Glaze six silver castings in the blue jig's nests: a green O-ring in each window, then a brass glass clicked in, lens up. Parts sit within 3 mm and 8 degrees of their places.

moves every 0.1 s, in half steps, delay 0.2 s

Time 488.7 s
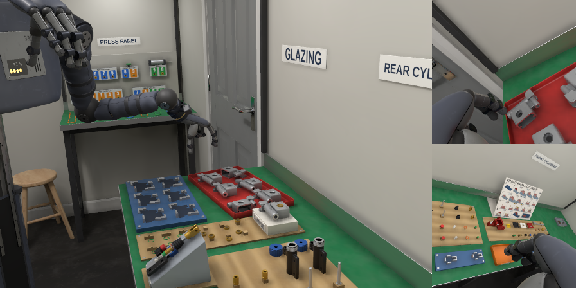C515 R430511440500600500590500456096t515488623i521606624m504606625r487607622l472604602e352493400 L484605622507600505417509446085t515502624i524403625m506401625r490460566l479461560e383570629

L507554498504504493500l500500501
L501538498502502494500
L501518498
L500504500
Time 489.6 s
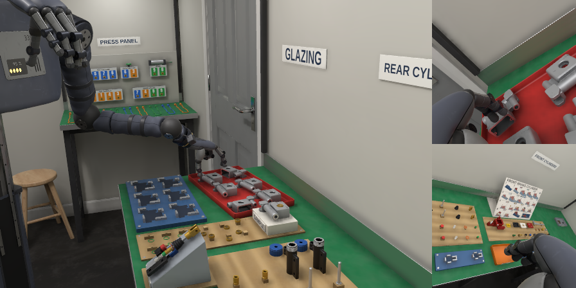C515 R430511440500600500590500456096t515488623i521606624m504606625r487607622l472604602e352493400 L492625620518598511415521451083t515502624i524404625m506405625r490460566l478461560e384574622

L498526499t500487500i500512500m500512500
L498516499t500489500i500512500m500512500
L500508500t500499500i499500500m501500500
Lt501489499i499503500m500503499r500500498l501500498
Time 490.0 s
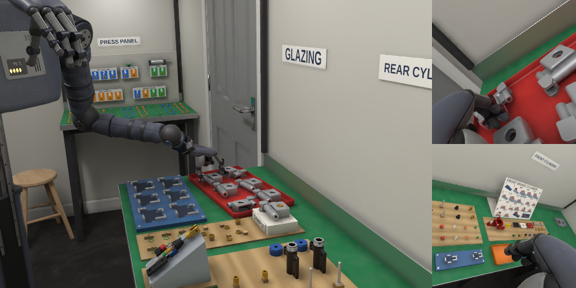C515 R430511440500600500590500456096t515488623i521606624m504606625r487607622l472604602e352493400 L491632620518598510415521452056t515489624i524417625m506418625r490460566l478461560e383575620

Lt502478497i499508499m500508498r500500497
Lt502472495i499513499m500513497l501500497
Lt502474495i499513498r500500497
L499498502t502472494i499517498m499517496r500500497l501499497
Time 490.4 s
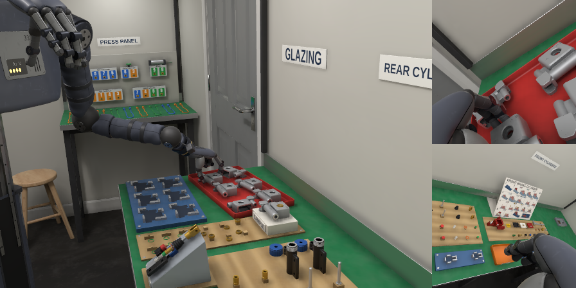C515 R430511440500600500590500456096t515488623i521606624m504606625r487607622l472604602e352493400 L491633620518598510415521452053t515486624i523419626m506419625r490460565l479461559e383575620

L494482501500502500500r500500497
L484462497500506500500t502471493m499516496r500500497l500500498
L453456495500510500500i499514497m500514496r500499497l500500498e452472536
L417462491500516500500e420458541
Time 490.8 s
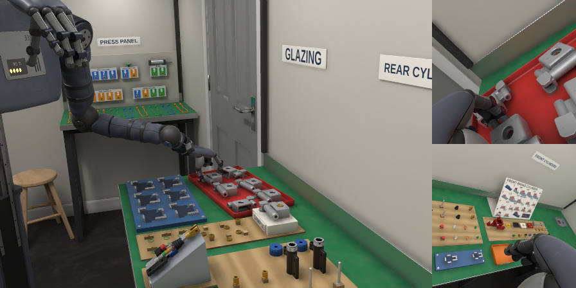C515 R430511440500600500590500456096t515488623i521606624m504606625r487607622l472604602e352493400 L490631620518598510415521452050t515486625i523421626m506421625r490460561l479460555e383574621

L394474488500520500500t502470493r500499498l500499498e400448534
L388488485500522500500e397444522
L401502486500518500500e410448509
L419510488500514500500i499514498r500499498l500499499
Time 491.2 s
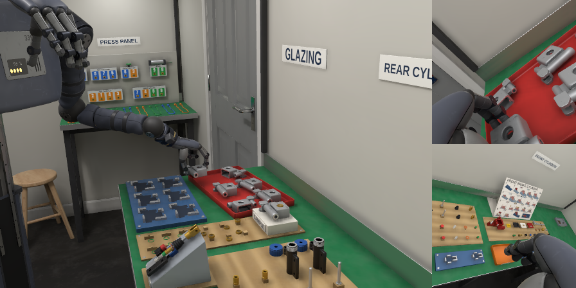C515 R430511440500600500590500456096t515488623i521606624m504606625r487607622l472604602e352493400 L474623618519598508410521462050t515486624i523421625m506421625r490459558l479460553e367566628

L447516492500510500500
L471518497
L488512498499502502500r499498499
hold
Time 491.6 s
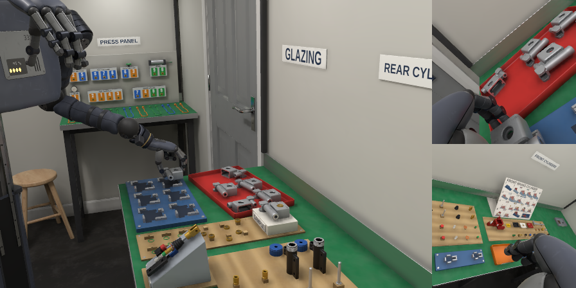C515 R430511440500600500590500456096t515488623i521606624m504606625r487607622l472604602e352493400 L456625616520598506406521473050t515486625i523421625m506421625r490458556l478459551e350557628

hold
hold
L499502502
L496504502502502501500
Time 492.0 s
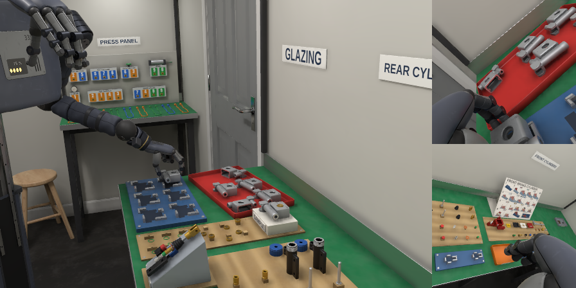C515 R430511440500600500590500456096t515488623i521606624m504606625r487607622l472604602e352493400 L455627616520598505406520474050t515486625i523421625m506421625r490457556l478458551e350557628

L497508500
L500510500
L500510500
L500510500
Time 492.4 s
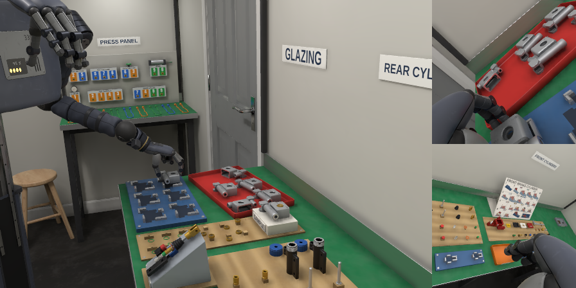C515 R430511440500600500590500456096t515488623i521606624m504606625r487607622l472604602e352493400 L454628616519598506405520475050t515486625i523421625m506421625r489457556l478458551e350557628

L500510500
L500508500
hold
hold
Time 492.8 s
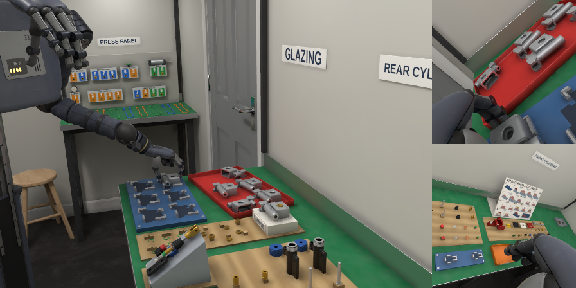C515 R430511440500600500590500456096t515488623i521606624m504606625r487607622l472604602e352493400 L454630616519598506405520475050t515486624i523421625m506421625r489457556l478458551e350558627

hold
L500500500 B500500500
hold
hold
hold
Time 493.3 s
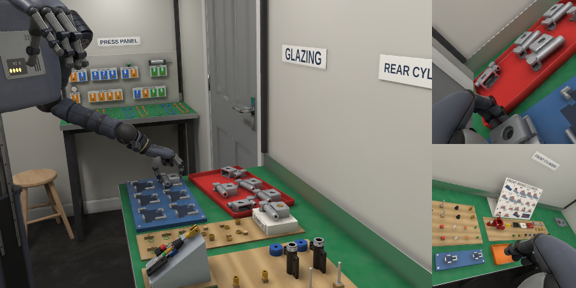C515 R430511440500600500590500456096t515488623i521606624m504606625r487607622l472604602e352493400 L454630616519598506405520475050t515486624i523421625m506421625r489457556l478458551e350558627

L500500500
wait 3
Lt501471493i500513498m499513497
Lt500486498i500506500m500506499
Lt500501500i499500500m501500500
Lt500502500i499498500m500499500
Lt500502500i500497500m500498500
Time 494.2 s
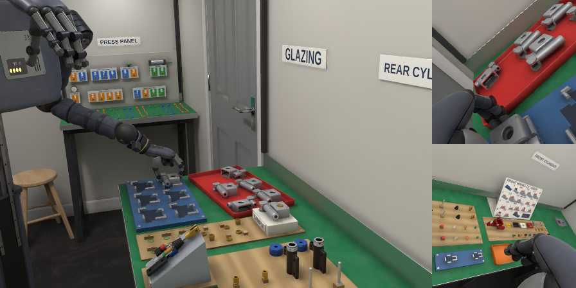C515 R430511440500600500590500456096t515488623i521606624m504606625r487607622l472604602e352493400 L454630616519598506405520475051t515486624i524421625m506421625r489457556l478458551e350558627

Lt500503500i500496500m500496500
Lt500509500i500492500m500491500r500502502l500501502
Lt500515500i500486500m500485500r500501504l501503503
Lt500511500i500489500m500489500r500502507l501502505
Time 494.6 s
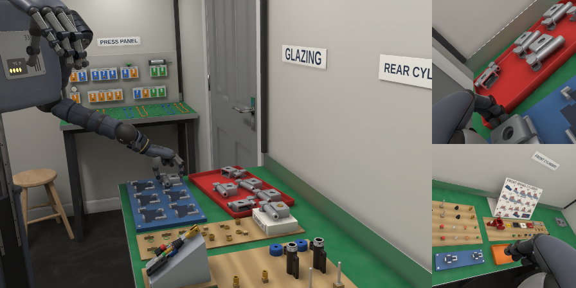C515 R430511440500600500590500456096t515488623i521606624m504606625r487607622l472604602e352493400 L454630616519598506405520475057t515489624i523417625m506418625r489457556l478458551e350558627

Ll501501503
Lr500500504l500500502
Lr500500502l500500502
Lr500500502
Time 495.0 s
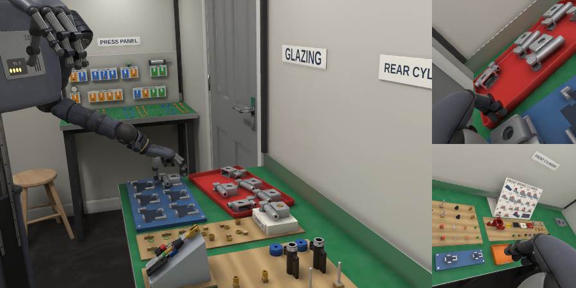C515 R430511440500600500590500456096t515488623i521606624m504606625r487607622l472604602e352493400 L454630616519598506405520475084t515503625i523404625m506404625r490459562l479461556e350558627

Lr500500502l501500502
Lr500500502l501500502
hold
Lr500501501
L500488500
L500470500
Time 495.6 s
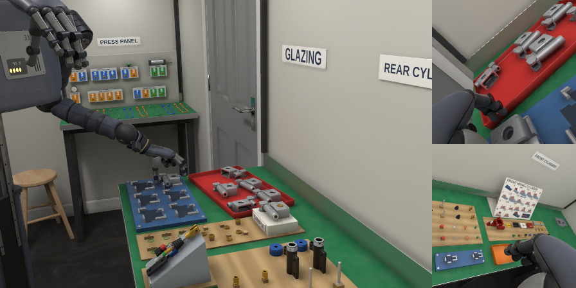C515 R430511440500600500590500456096t515488623i521606624m504606625r487607622l472604602e352493400 L454630616519598506405520475084t515503625i523404625m506404625r490459566l479461559e350558627

L515464507499498502500
L537468515498494506500
L568476525497486513500
L599484537495480519500
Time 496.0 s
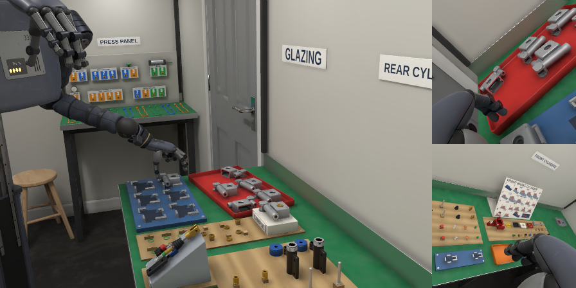C515 R430511440500600500590500456096t515488623i521606624m504606625r487607622l472604602e352493400 L457624617518598505406519473084t515503625i523404625m506404625r490460566l479461559e351556630

L615490545492478522500e642516544
L620494546488476524500e651510531
L620498546488474524500e649508511
L618500545488474521500
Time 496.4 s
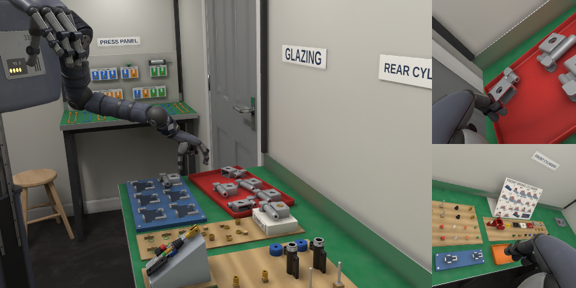C515 R430511440500600500590500456096t515488623i521606624m504606625r487607622l472604602e352493400 L478621625503600502409504459084t515503625i523404625m506404625r490460566l479461559e374559639

L608504542488478518500
L592510536490482515500
L567514529494486511500
L540518517496492505500
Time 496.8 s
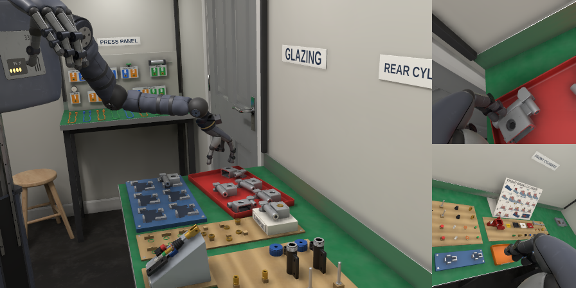C515 R430511440500600500590500456096t515488623i521606624m504606625r487607622l472604602e352493400 L502622634487599491419484444084t515503625i523404625m506404625r490460566l479461559e406560639

L518516507499496502500
hold
hold
hold
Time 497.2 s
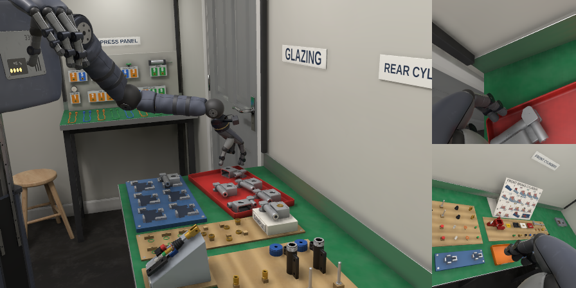C515 R430511440500600500590500456096t515488623i521606624m504606625r487607622l472604602e352493400 L510625637483598487423479439084t515503625i523404625m506404625r490460566l479461559e419560634

L500504500i500501500m500501500
L502518501t500491500i500509500m500509500
L502530501500498500500t500489500i500512500m500512500
L500532500t500489500i500512500m500512500
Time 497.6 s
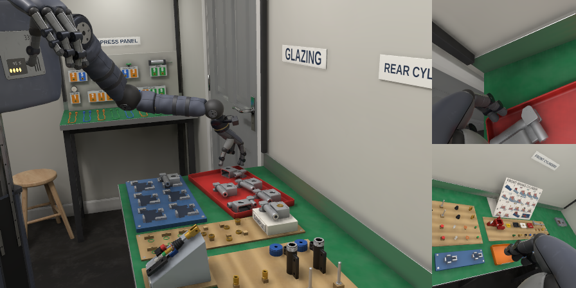C515 R430511440500600500590500456096t515488623i521606624m504606625r487607622l472604602e352493400 L510626637484598487423480439083t515503625i523405625m506405625r490460566l479461559e419560634

L498526499t500490500i500512500m500512500
L500516500t500490500i500512500m500512500
L500506500t500490500i500505500m500505500
Lt500495500i500501500m500501500r500500499
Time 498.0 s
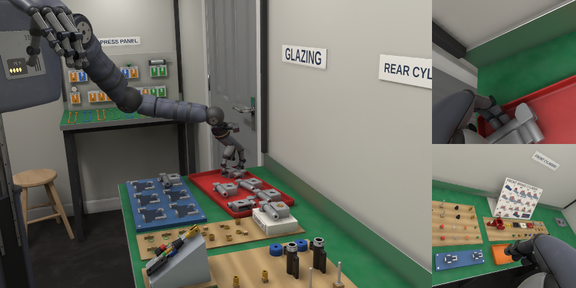C515 R430511440500600500590500456096t515488623i521606624m504606625r487607622l472604602e352493400 L510632637484598487424479439054t515489625i523420625m506420625r490460566l479461559e420562631

Lt501483498i500505499m500505498r500500497l500499498
Lt502473495i499512498m499512496l501500497
L500504500t502472494i499513497m499513496r500500497l501500497
Lt502470493i499516497m499516496r500500497l501499498
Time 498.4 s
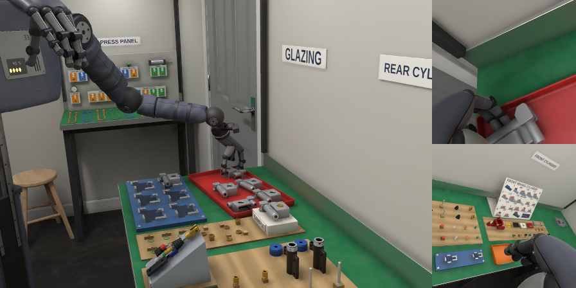C515 R430511440500600500590500456096t515488623i521606624m504606625r487607622l472604602e352493400 L510632637484598487424480439052t515488625i524421625m507421625r490460565l479461558e420562631

L500500500t502470494r500500497l501500498
L497486500500506500500r500500497l500500498
L494470498500514500500r500500497l500500498
L483462496500528500500
L468464492498542499500r500499497l500499498
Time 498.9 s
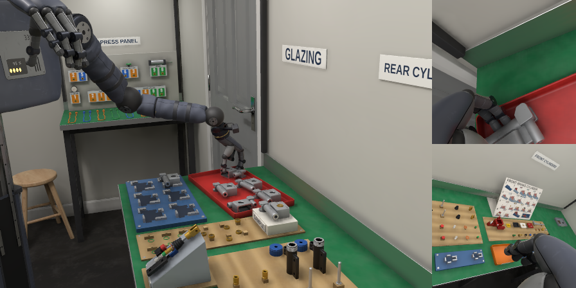C515 R430511440500600500590500456096t515488623i521606624m504606625r487607622l472604602e352493400 L510632637484598488423480439051t515488624i524422625m506422625r490460561l479460555e419562632

L455470486498556499500
L447478482500564500500
L444484483500568500500r500499499l500499499
L446486481499568502500
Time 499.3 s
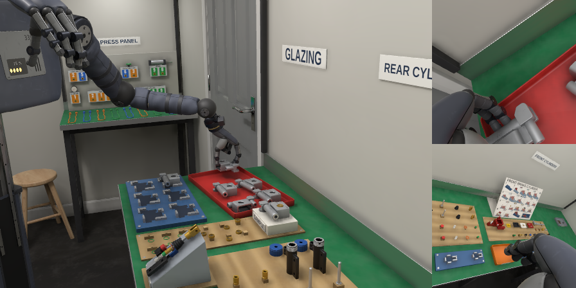C515 R430511440500600500590500456096t515488623i521606624m504606625r487607622l472604602e352493400 L503624636481598493408480466051t515488624i524422625m506422625r490459558l478459552e411556641

L448490481499566502500
L448492481500566500500r500499499
L450492482498568499500
L450494482499568502500
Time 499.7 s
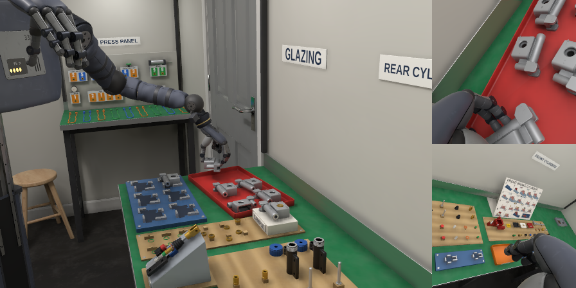C515 R430511440500600500590500456096t515488623i521606624m504606625r487607622l472604602e352493400 L491621632480598504403480516051t515488624i524422625m506422625r490459557l478459551e403547651

L450496482499568502500
L451496483500568500500
L450498482500566500500
L451498481500566500500
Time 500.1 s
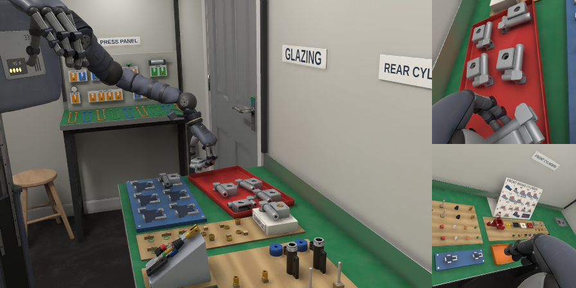C515 R430511440500600500590500456096t515488623i521606624m504606625r487607622l472604602e352493400 L480620628484598513424480562051t515488624i524422625m506422625r490458556l478459551e400539656

L451498481500568500500
L450498482500568500500
L450500482499568502500
L448500481499568502500
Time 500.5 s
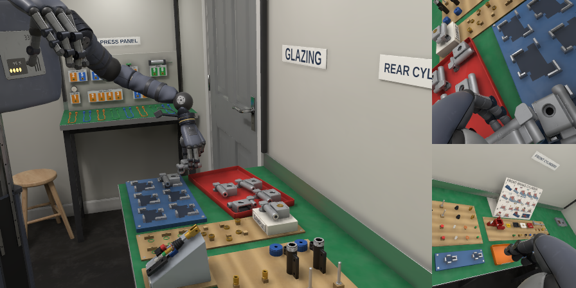C515 R430511440500600500590500456096t515488623i521606624m504606625r487607622l472604602e352493400 L470620624493598519465480591051t515488624i524422625m506422625r490458556l478459551e398536657

L448500481500568500500
L447502480500566500500e512478507
L447502480500566500500
L444502480500566500500
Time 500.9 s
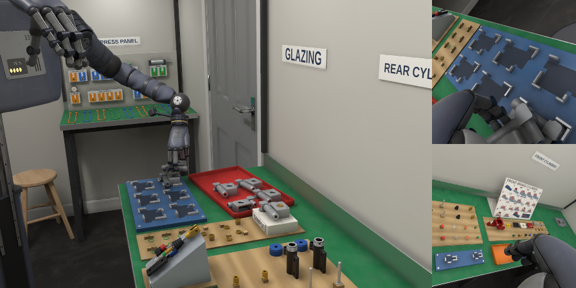C515 R430511440500600500590500456096t515488623i521606624m504606625r487607622l472604602e352493400 L459620620504598520516480597051t515488624i524422625m506422625r490458556l478459551e399533659

L443504481500566500500
L441506480500568500500
L440508479500566500500
L441510480500562500500
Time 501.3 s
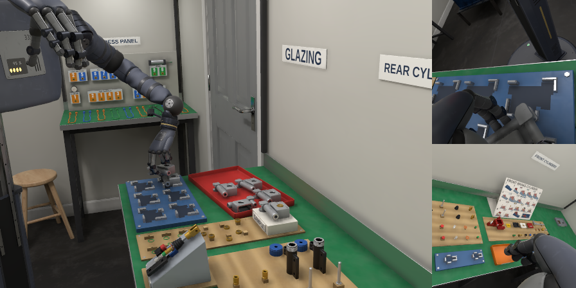C515 R430511440500600500590500456096t515488623i521606624m504606625r487607622l472604602e352493400 L447621615514598516561479577051t515488624i524422625m506422625r490458556l478459551e402528660

L449512484500552500500
L460514485500542500500
L475518490500528500500
L487518494502516501500
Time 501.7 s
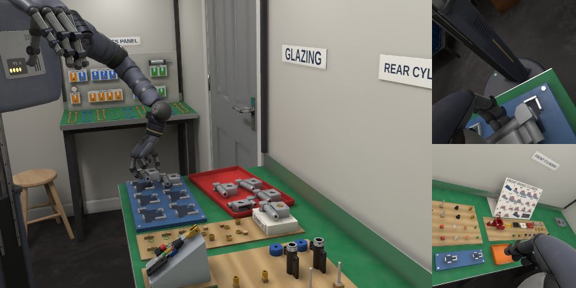C515 R430511440500600500590500456096t515488623i521606624m504606625r487607622l472604602e352493400 L434623611520598508589479540051t515488624i524422625m506422625r490458556l478459551e406526660

L494512498
L500504500499502502500
hold
hold
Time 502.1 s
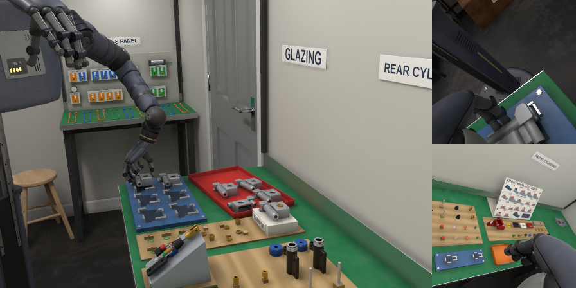C515 R430511440500600500590500456096t515488623i521606624m504606625r487607622l472604602e352493400 L431627609520598506594479526051t515488624i524422625m506422625r490458556l478459551e407528659

hold
L497500500502500501500
L496502499502502504500
L497504497
L498508499
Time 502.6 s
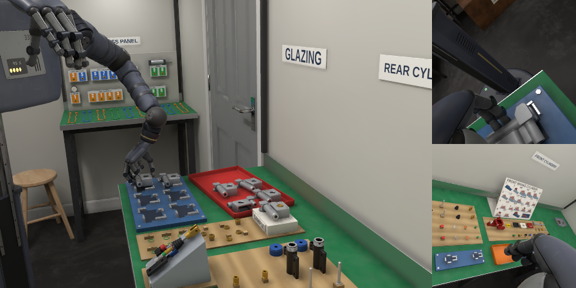C515 R430511440500600500590500456096t515488623i521606624m504606625r487607622l472604602e352493400 L431627609520598505594479526051t515488624i524422625m506422625r490458556l478459551e407528659

L500510500
L500510500
L499508502
L500506500
